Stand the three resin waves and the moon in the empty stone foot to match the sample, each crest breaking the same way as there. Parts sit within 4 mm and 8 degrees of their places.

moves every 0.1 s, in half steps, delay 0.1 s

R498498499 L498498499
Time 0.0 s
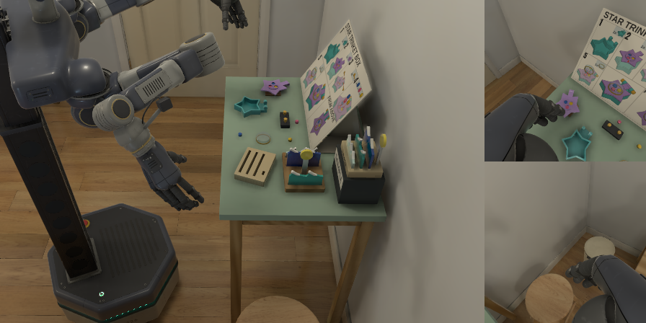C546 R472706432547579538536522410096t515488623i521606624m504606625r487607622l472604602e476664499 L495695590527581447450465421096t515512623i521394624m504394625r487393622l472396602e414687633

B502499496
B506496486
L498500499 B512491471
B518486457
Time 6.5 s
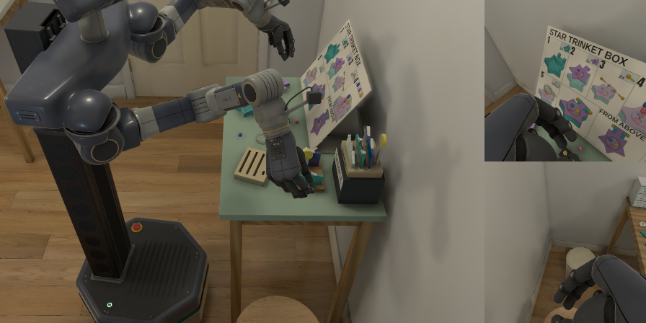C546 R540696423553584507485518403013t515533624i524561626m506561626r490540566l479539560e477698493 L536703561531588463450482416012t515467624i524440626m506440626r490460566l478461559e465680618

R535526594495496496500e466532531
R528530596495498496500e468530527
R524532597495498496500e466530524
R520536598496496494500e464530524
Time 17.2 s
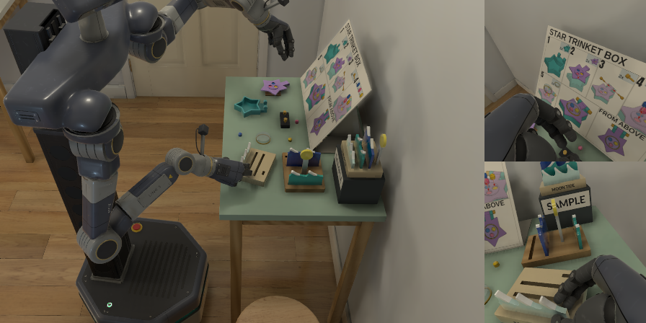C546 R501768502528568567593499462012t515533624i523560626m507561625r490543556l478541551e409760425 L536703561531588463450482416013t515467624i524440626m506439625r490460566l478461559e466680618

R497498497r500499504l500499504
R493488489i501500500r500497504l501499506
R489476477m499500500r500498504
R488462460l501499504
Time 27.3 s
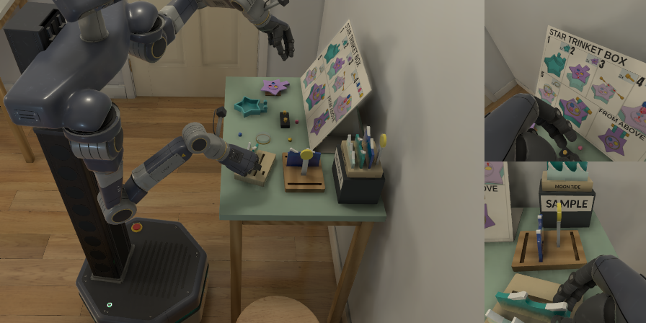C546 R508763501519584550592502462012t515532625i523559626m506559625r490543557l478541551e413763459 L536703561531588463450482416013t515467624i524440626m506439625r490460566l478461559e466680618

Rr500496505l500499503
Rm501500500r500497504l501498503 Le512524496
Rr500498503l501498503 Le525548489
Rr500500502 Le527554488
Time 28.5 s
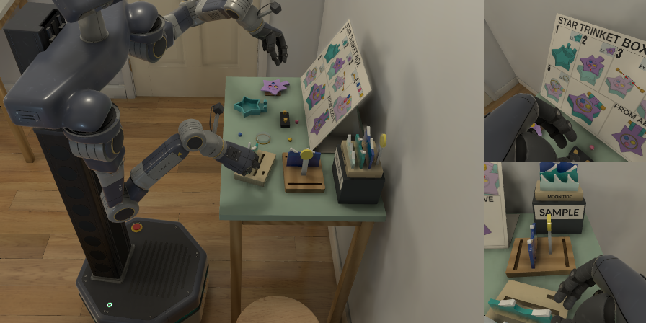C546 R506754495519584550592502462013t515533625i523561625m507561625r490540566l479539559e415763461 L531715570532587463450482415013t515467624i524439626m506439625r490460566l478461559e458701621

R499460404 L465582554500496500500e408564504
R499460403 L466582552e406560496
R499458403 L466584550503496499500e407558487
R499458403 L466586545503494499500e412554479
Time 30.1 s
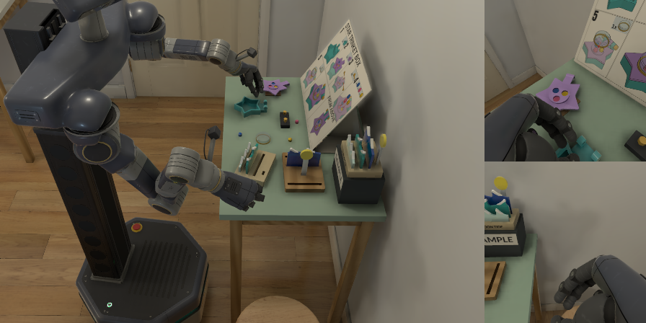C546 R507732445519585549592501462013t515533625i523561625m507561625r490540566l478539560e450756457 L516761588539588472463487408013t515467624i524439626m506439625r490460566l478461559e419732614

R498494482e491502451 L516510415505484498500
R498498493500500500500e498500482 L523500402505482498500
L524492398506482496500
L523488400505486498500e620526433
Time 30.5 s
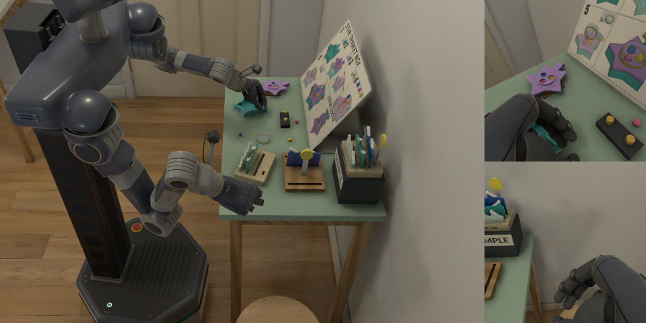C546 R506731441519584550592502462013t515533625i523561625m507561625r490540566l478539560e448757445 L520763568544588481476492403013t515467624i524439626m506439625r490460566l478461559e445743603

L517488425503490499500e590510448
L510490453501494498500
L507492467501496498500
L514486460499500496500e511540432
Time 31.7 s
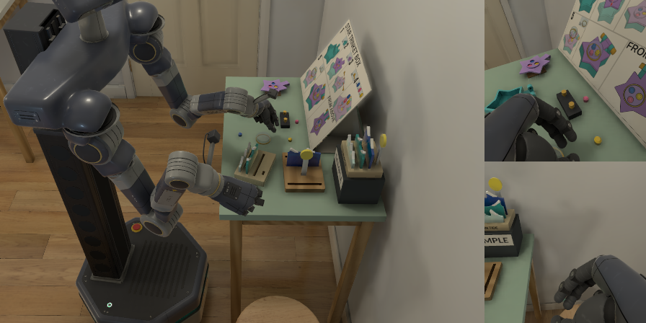C546 R506731441519584550592502462013t515533625i523561625m507561625r490540566l478539560e448757445 L528758539548587492489497401013t515467624i524439626m506439625r490460566l478461559e454759557

L517484438503494499500e512488415
L519484432503492499500e513482418
L522482423501490496500e517474413
L522482417501490496500e519468413
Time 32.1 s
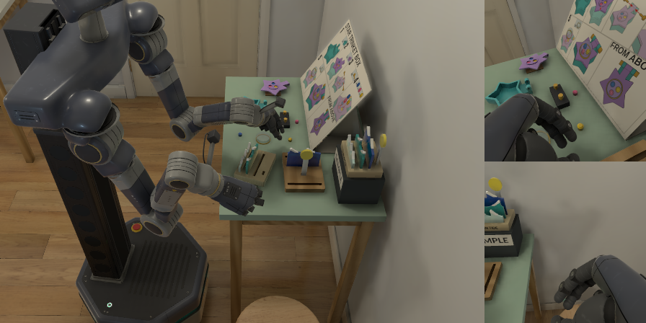C546 R506731441519584550592502462013t515533625i523561625m507561625r490540566l478539560e448757445 L533755524549587497496498400013t515467624i524439626m506439625r490460566l478461559e458756534

L518484430503494499500e516468429
L512486451503496499500e510474451
L506492477e504486476
hold
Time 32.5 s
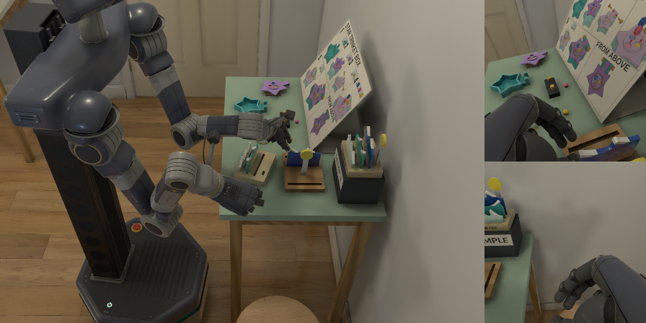C546 R506731441519584550592502462013t515533625i523561625m507561625r490540566l478539560e448757445 L537752511550587501501500400013t515467624i524439626m506439625r490460566l478461559e460751523

L499498504498500499500
hold
hold
hold
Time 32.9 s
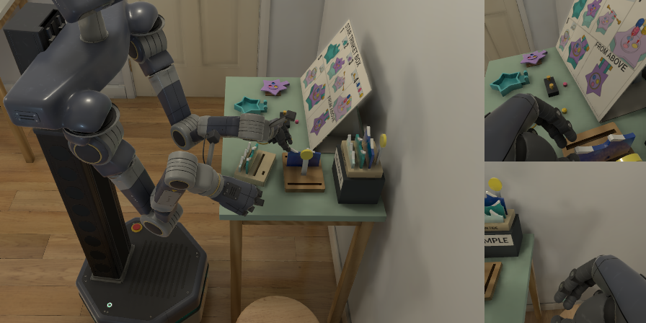C546 R506731441519584550592502462013t515533625i523561625m507561625r490540566l478539560e448757445 L537752510550586500501500400013t515467624i524439626m506439625r490460566l478461559e460750523

hold
R499498504 L499500504
hold
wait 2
L503510503e494500494
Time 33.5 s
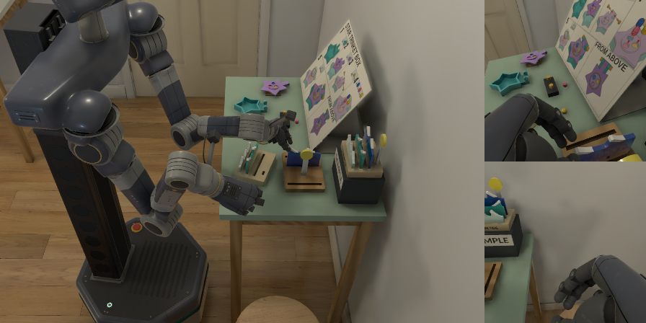C546 R506731441519584550592502462013t515533625i523561625m507561625r490540566l478539560e448757445 L537752511550586500501500400013t515467624i524439626m506439625r490460566l478461559e460750523

L509522503e489502490
L512528502e491502495
L514528503
L512524502500500500500
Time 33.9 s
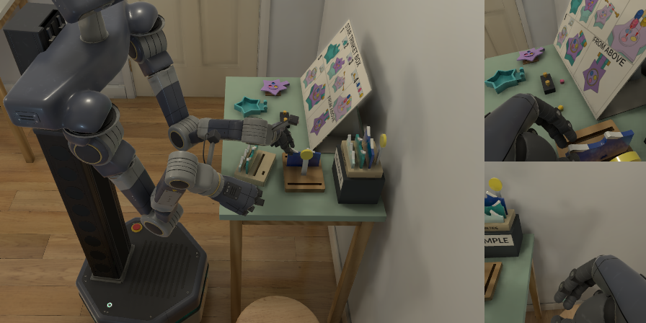C546 R506731441519584550592502462013t515533625i523561625m507561625r490540566l478539560e448757445 L540757511550586500501500400013t515467624i524439626m506439625r490460566l478461559e458751522

L508518501t500496500i500505500m500505500
L504510501t500495500i500506500
Lt500495500i500506500m500506500
Lt500495500i500507500m500506500
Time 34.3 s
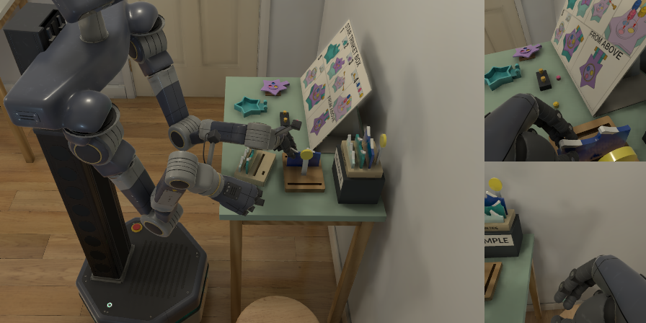C546 R506731441519584550592502462013t515533625i523561625m507561625r490540566l478539560e448757445 L542760511550587500501500400005t515464624i524444626m506443626r490460566l478461559e458751522

Lt500499499i500502499m500501499
Lt501491496i499505497m500503497r500500499
Lt502482493i498507496m499506496r500500497l501500497
L499496502t502477491i497510495m499509495
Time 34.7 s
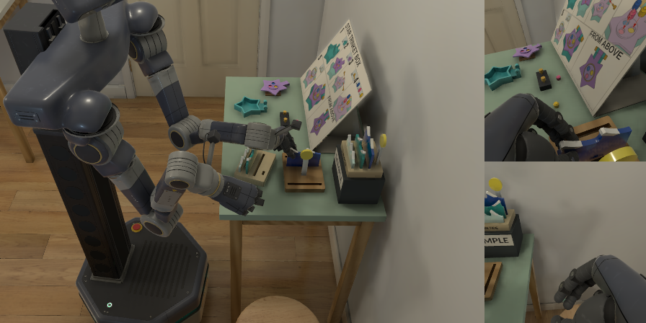C546 R506731441519584550592502462013t515533625i523561625m507561625r490540566l478539560e448757445 L542760511550587500501500400003t515463624i524446626m506445625r490460566l478461559e458751522

L497482501t502479492i497511496r500500497
L495466502500502500500r500500497l501499498
L486460510500510500500l501499498
L479462518499520502500t503480492r500500497l500500498e485510507
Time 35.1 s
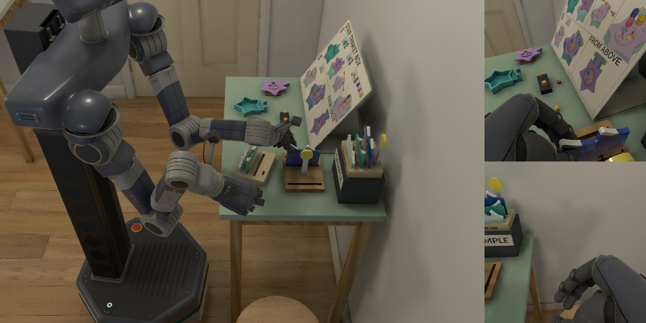C546 R507731441519584550592502462013t515533625i523561625m507561625r490540566l478539560e448757445 L541754511550587499498500400002t515462624i523446626m506445625r490460561l479460555e459751522

L473470524501528504500i498511495l500500498e471518511
L470478526501534504500r500499497l500500498e470522519
L471482524501536504500
L475484519501536504500r500499498l500499498
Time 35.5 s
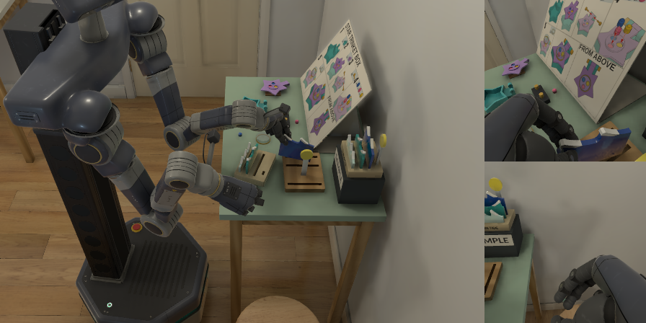C546 R506731441519584550592502462013t515533625i523561625m507561625r490540566l478539560e448757445 L535750515546588489477500403002t515462624i524446625m506445625r490460558l479460553e454754525

L478488516501536504500
L480490514501538504500
L481490513501538504500m500509496r500499499l500499499
L483492511501536504500
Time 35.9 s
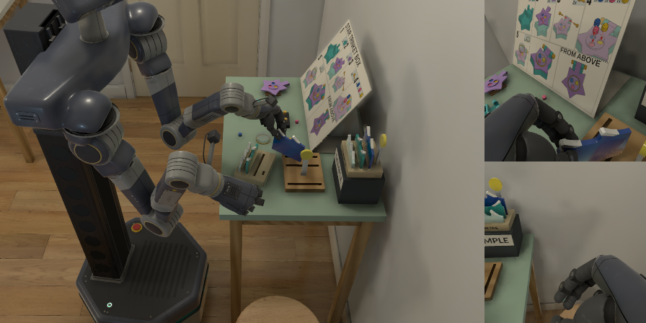C546 R506731441519584550592502462013t515533625i523561625m507561625r490540566l478539560e448757445 L530747518537590476448499415002t515462624i524446625m506445625r490459557l478459551e449758532

L486494510501536504500
L487496508501536504500r499498499
L487496506501538504500
L490496505499538504500
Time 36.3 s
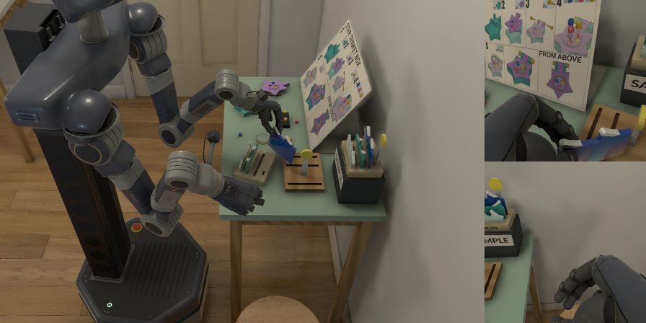C546 R506731441519584550592502462013t515533625i523561625m507561625r490540566l478539560e448757445 L527746520527591469429497430002t515462624i524446625m506445625r490457556l478458551e448759535

L490498503499536504500
L491498501501536504500
L491498501501536504500
L494500500500536506500
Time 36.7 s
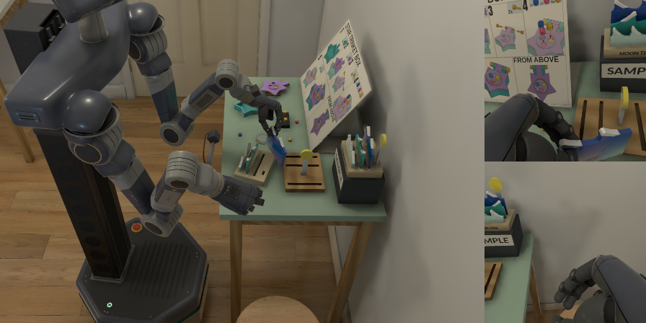C546 R506731441519584550592502462013t515533625i523561625m507561625r490540566l478539560e448757445 L525746520514592463412494452002t515462624i524446625m506445625r490457556l478458551e448760537

L494502498500538506500
L495502496501538504500
L495502496499536504500
L495504496499536504500
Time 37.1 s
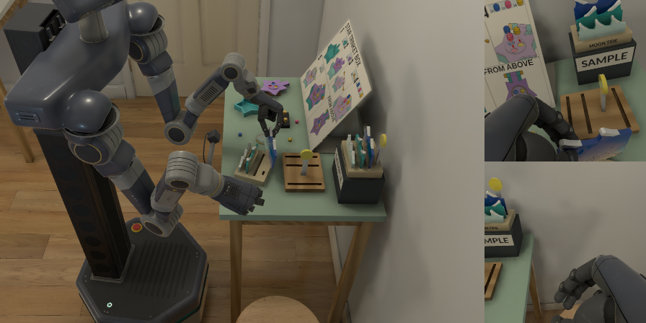C546 R507731441519584550592502462013t515533625i523561625m507561625r490540566l478539560e448757445 L524747519500592461403491479002t515462624i524446625m506445625r490457556l478458551e451759538

L498506495501538504500
L498506493501538504500
L498506493501536504500
L496508492501536504500
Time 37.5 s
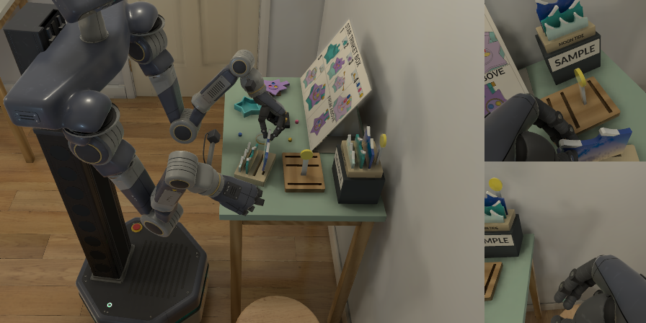C546 R507731441519584550592502462013t515533625i523561625m507561625r490540566l478539560e448757445 L523748518486592464401487507002t515462624i524446625m506445625r490457556l478458551e455758538

L499508491501534504500
L499506491499530504500
L498504495499518504500
hold
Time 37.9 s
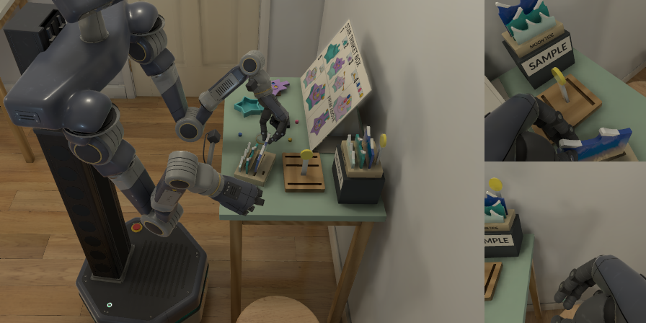C546 R507731441519584550592502462013t515533625i523561625m507561625r490540566l478539560e448757445 L523750516474591468406484530002t515462624i524446625m506445625r490457556l478458551e460756539

hold
hold
L497502501
L497506501502498501500
L496508501504496501500
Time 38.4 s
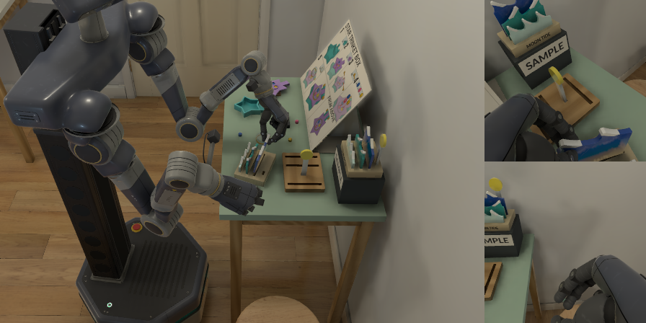C546 R506731441519584550592502462013t515533625i523561625m507561625r490540566l478539560e448757445 L522751516474591469406483530002t515462624i524446625m506445625r490457556l478458551e460756539

L496510499504494501500
L496508499502494501500t504480492
L498506499
L498504499499494497500
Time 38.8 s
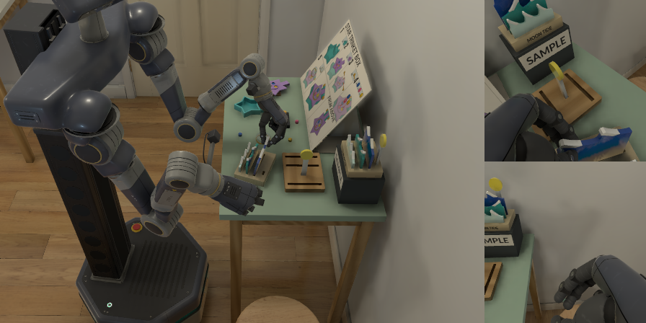C546 R506731441519584550592502462013t515533625i523561625m507561625r490540566l478539560e448757445 L522753516474592470405482526002t515462624i524446625m506445625r490457556l478458551e458757539

L496504501498490495500
L493504502497490490500
L489504502494498487500
L487504502492504487500
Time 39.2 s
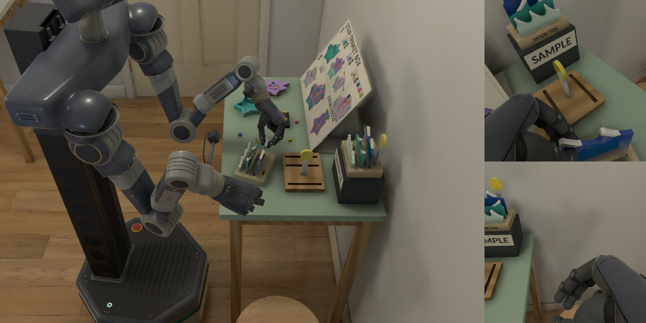C546 R506731441519584550592502462013t515533625i523561625m507561625r490540566l478539560e448757445 L521754516481592466403488522002t515462624i524446625m506445625r490457556l478458551e452759541

L489504502491504489500
L490506505491504490500
L490508505489506490500
L492508506489506494500
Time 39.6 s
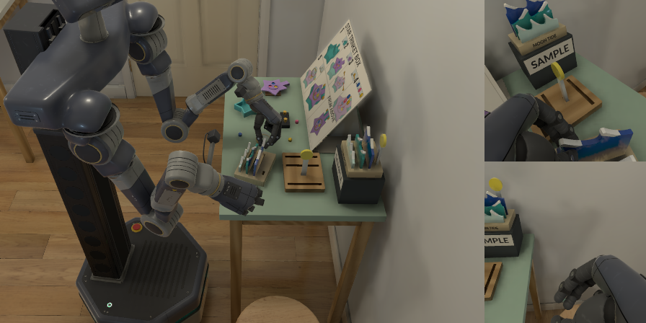C546 R507731441519584550592502462013t515533625i523561625m507561625r490540566l478539560e448757445 L520755516487591461403497525002t515462624i524446625m506445625r490457556l478458551e447761543

L497510508490504499500
L499510508489502501500
L499510508489500502500
L501508509490500503500
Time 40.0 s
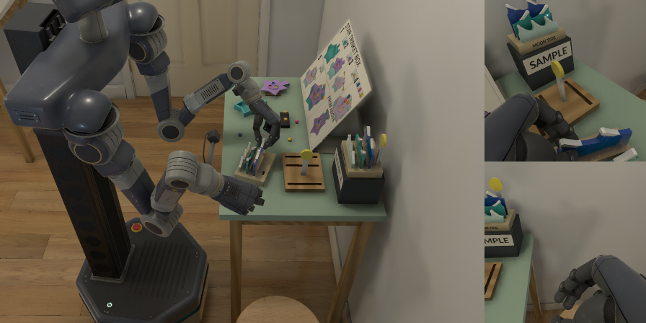C546 R507731441519584550592502462013t515533625i523561625m507561625r490540566l478539560e448757445 L519758518487587453404500528002t515462624i524446625m506445625r490457556l478458551e442762545

L499508508493502502500
hold
L499500502
hold
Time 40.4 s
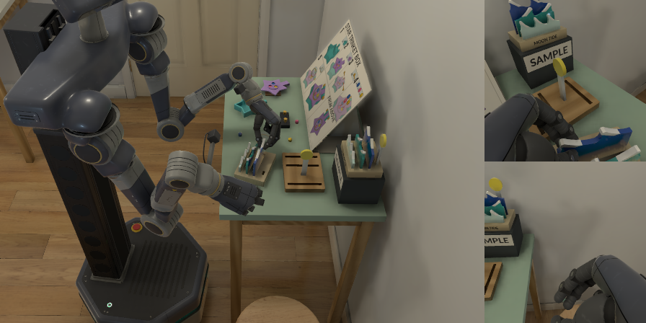C546 R506731441519584550592502462013t515533625i523561625m507561625r490540566l478539560e448757445 L520759518486586451404500529002t516462624i524446625m506445625r490457556l478458551e442763545

hold
Lt503485495i497509497m499507497
Lt501495498i499503499m500502499
L500498500t500501500i500499500m500499500
Lt500502500i501498500m500498500
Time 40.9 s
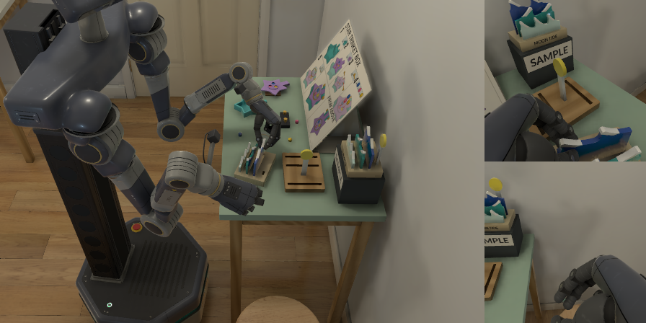C546 R506731441519584550592502462013t515533625i523561625m507561625r490540566l478539560e448757445 L520759518486586451404500529003t516463624i524445626m506444625r490457556l478458551e442762545

Lt500503500i500497500m500497500
Lt500503500i500497500m500497500
Li500497500m500497500
Lt500501500i500497500r500501502l500501501
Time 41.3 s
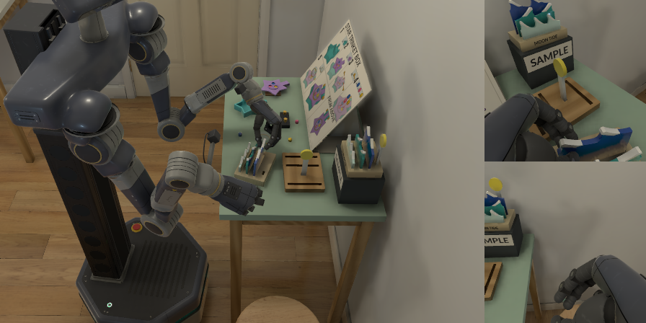C546 R507731441519584550592502462013t515533625i523561625m507561625r490540566l478539560e448757445 L520759518485586451404500529009t515466624i524442626m506441625r490457556l478458551e442762545

Lr500502506l501502505
L499496502r500502504l500502504
L501486509r500502506l501502506
L503472516r500501505
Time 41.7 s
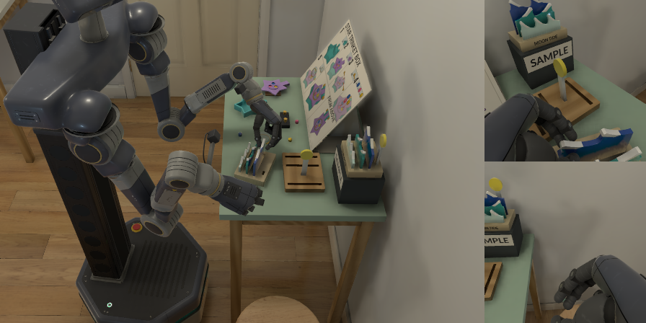C546 R506731441519584550592502462013t515533625i523561625m507561625r490540566l478539560e448757445 L520758519485586451404500529012t515467624i524439626m506440625r490459560l478460555e444762545

L506462519500498500500l501500504
L506462519500496500500r500500502
L510466508500484500500r500500501l500500501
L515470494500472500500
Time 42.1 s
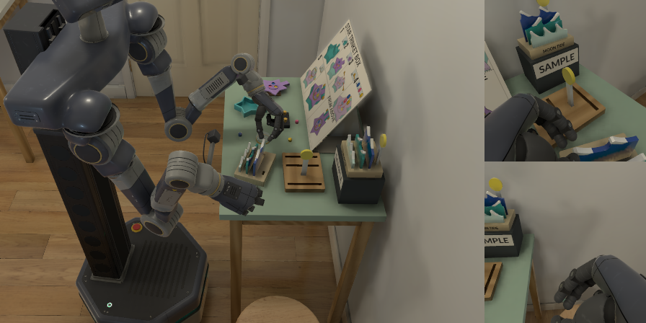C546 R507731441519584550592502462013t515533625i523561625m507561625r490540566l478539560e448757445 L522751522487586450403500526012t515467624i524439626m506440625r490460565l479461559e450760543

L518478485500466500500
L517484482500464500500
L515488482500464500500
L515488482500464500500
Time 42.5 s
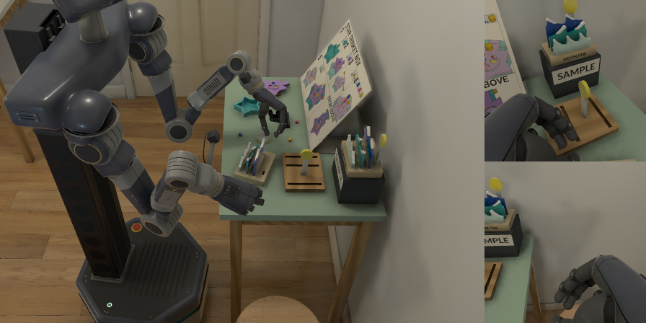C546 R506731441519584550592502462013t515533625i523561625m507561625r490540566l478539560e448757445 L526747520498586449400500504012t515467624i524439626m506440625r490460566l478461560e449760542

L513490481500466500500
L512490483500466500500
L512492483502464501500
L512494483502464501500
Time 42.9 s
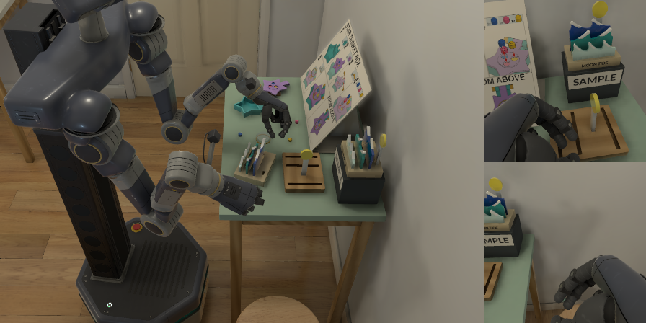C546 R506731441519584550592502462013t515533625i523561625m507561625r490540566l478539560e448757445 L530745516511586450403499477012t515467624i524439626m506440625r490460566l478461560e448760540

L512494483500464500500
L512494483501464498500
L512496483500464500500
L511496485500466500500
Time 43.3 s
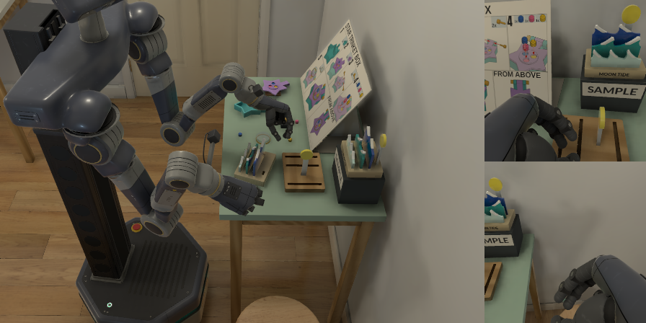C546 R506731441519584550592502462013t515533625i523561625m507561625r490540566l478539560e448757445 L533743512524586456412500452012t515467624i524439626m506440625r490460566l478461560e449759536

L511496485500466500500
L511498485500464500500
L511498485500464500500
L511498485500464500500
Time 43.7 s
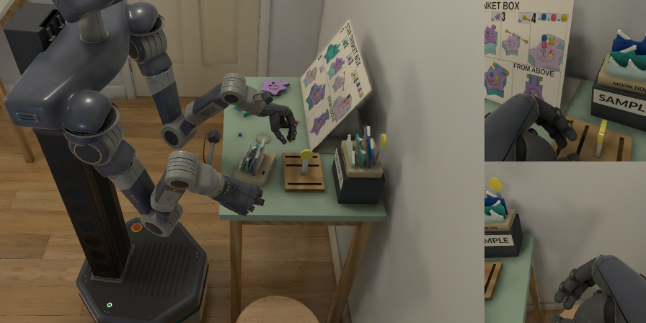C546 R506731441519584550592502462013t515533625i523561625m507561625r490540566l478539560e448757445 L537743509535586463428500430012t515467624i524439626m506440625r490460566l478461560e451757531

L513498486500464500500
L513498486500466500500
L511500487500466500500
L511500487502464501500
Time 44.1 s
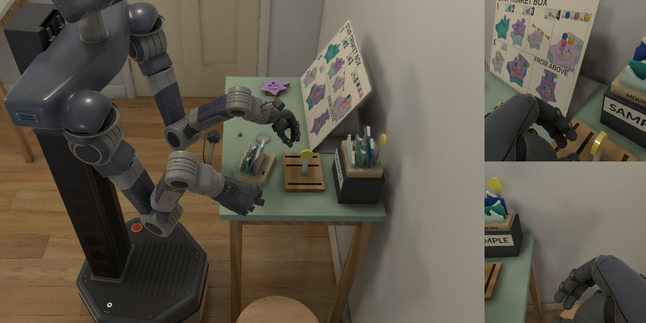C546 R506731441519584550592502462013t515533625i523561625m507561625r490540566l478539560e448757445 L540743506543586474449500414012t515467624i524439626m506440625r490460566l478461560e455753524

L513500487502464501500
L513502487500466500500
L513502487500466500500
L512502489500464500500
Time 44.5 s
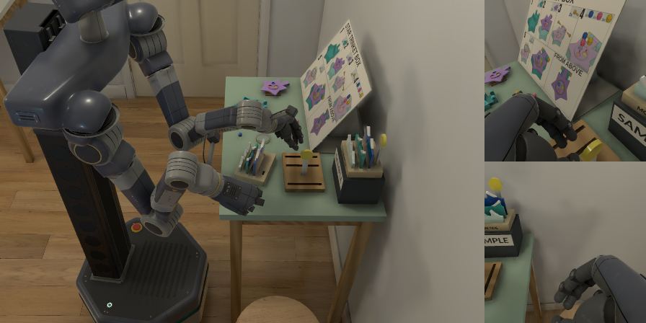C546 R506731441519584550592502462013t515533625i523561625m507561625r490540566l478539560e448757445 L543743503549586487474500403012t515467624i524439626m506440625r490460566l478461560e460748517

L511500491500466500500e517462463
L510500491500472500500e509464461
L504500493500484500500e504476476
hold
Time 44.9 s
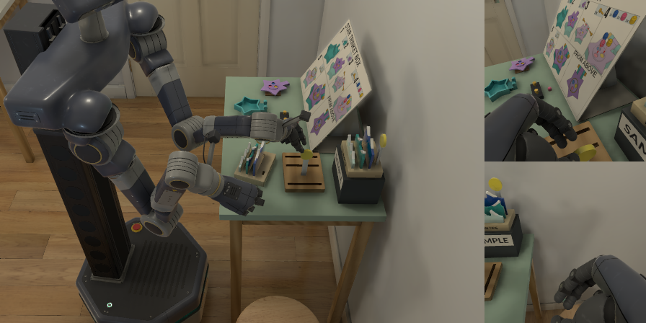C546 R507731441519584550592502462013t515533625i523561625m507561625r490540566l478539560e448757445 L546744501550587500499501400012t515467624i524439626m506440625r490460566l478461560e463740509

hold
hold
hold
L503510503
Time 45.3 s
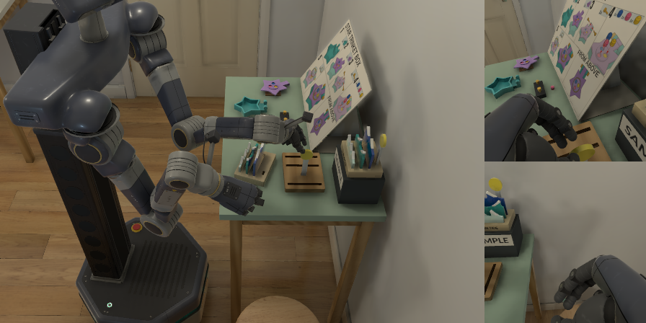C546 R506731441519584550592502462013t515533625i523561625m507561625r490540566l478539560e447757445 L546744501550587501501501400012t515467624i524439626m506440625r490460566l478461560e463739508

L509522503
L514526503
L514524503498498499500
L511520504
